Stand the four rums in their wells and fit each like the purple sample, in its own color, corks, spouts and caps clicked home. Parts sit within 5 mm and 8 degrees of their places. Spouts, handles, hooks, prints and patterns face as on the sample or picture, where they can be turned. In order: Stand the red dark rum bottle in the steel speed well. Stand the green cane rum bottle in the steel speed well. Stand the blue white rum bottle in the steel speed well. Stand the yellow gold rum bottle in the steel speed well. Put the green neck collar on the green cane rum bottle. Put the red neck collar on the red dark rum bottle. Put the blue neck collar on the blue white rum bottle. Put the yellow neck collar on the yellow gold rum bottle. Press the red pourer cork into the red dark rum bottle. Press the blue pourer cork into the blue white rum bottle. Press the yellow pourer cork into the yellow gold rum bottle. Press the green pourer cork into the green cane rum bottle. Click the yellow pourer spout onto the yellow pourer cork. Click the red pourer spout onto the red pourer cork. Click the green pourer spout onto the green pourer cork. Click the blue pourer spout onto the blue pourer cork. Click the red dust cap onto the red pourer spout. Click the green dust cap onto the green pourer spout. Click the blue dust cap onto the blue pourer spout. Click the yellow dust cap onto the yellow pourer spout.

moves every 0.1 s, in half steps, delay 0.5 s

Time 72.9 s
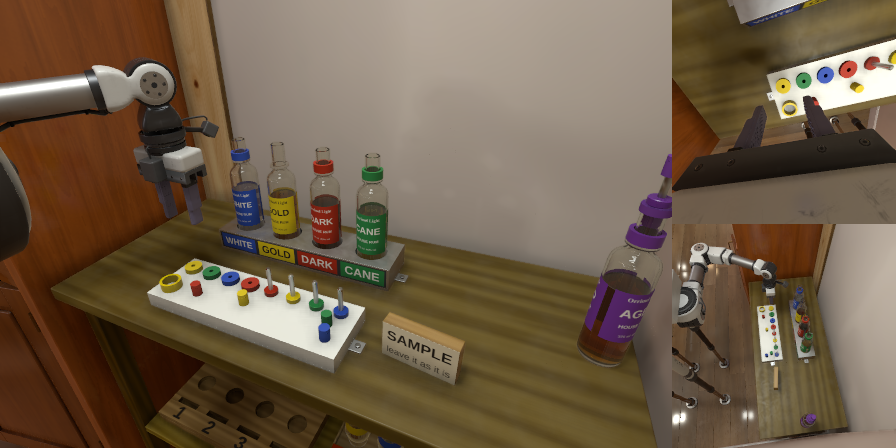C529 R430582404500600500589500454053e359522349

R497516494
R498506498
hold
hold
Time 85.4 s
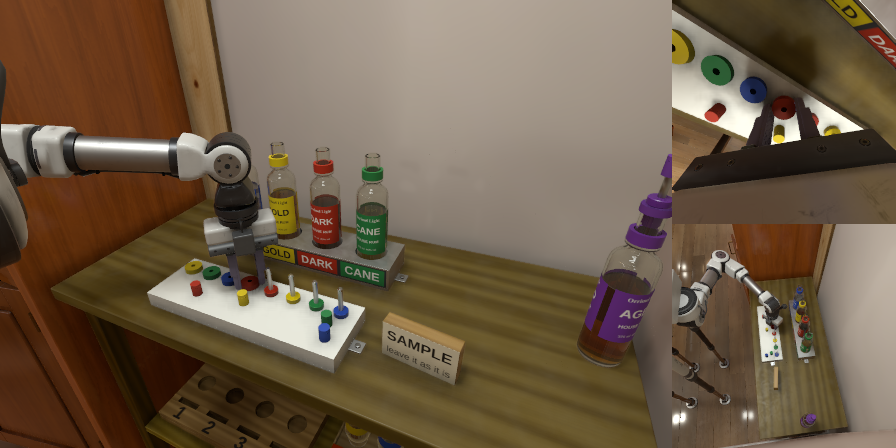C529 R460604390500600500595500532030e373531366

R539408530
R541408533
R542410535
R544412539
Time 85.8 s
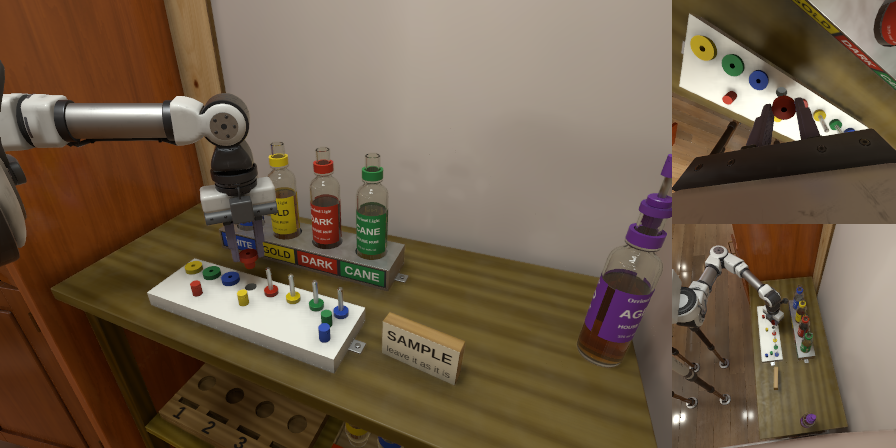C529 R462589392500600500595500532030e374524367

R545416543
R549422550
R554432554
R558448555500500498500
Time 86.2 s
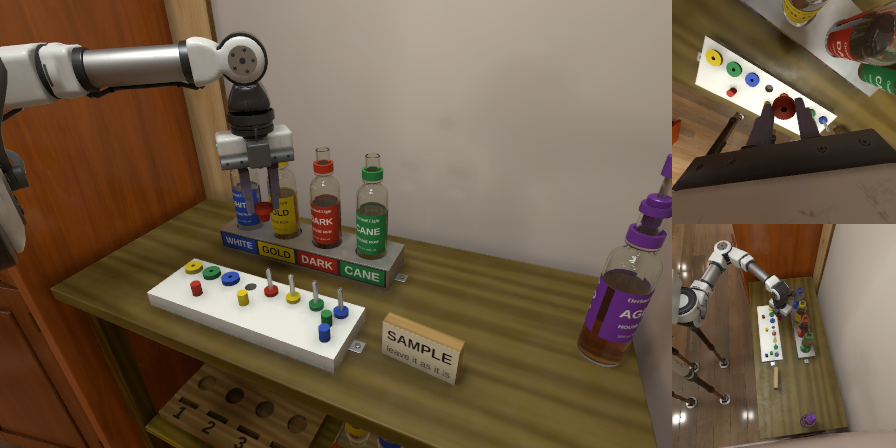C529 R470569398500600500595500532030e381514373

R559466553
R551484544
R541496533
R524502519
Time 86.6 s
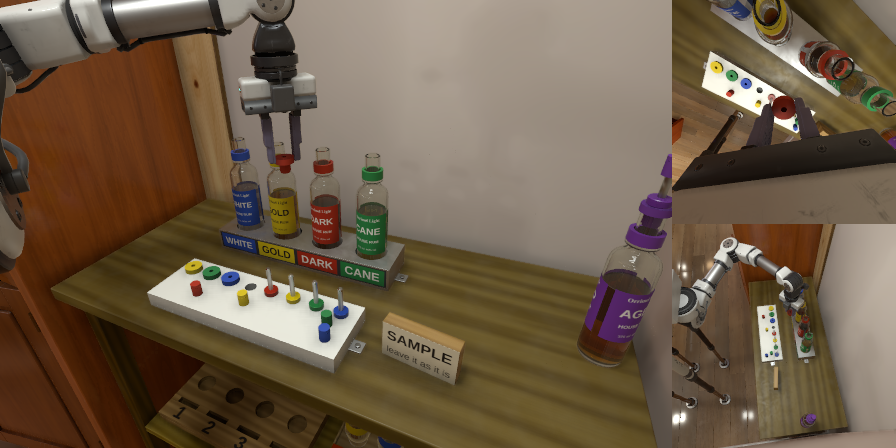C529 R480552408500600499595501532030e393505379

R513502510
R506500505
hold
hold
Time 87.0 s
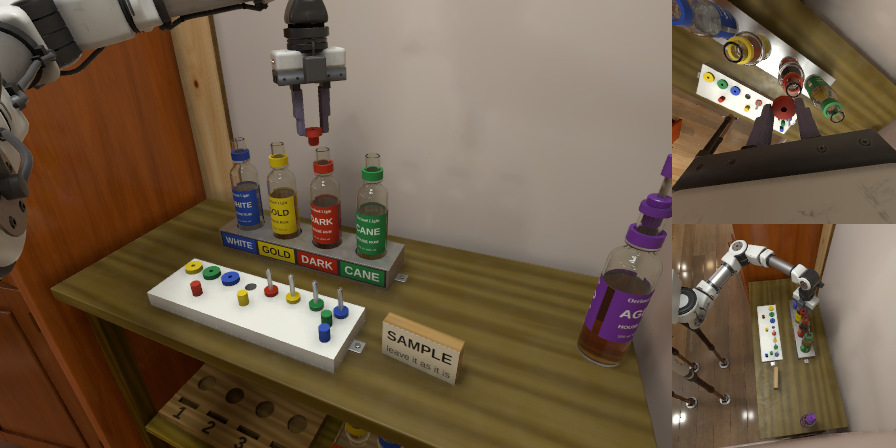C529 R491546418500600499595500532030e407501384

hold
hold
hold
hold
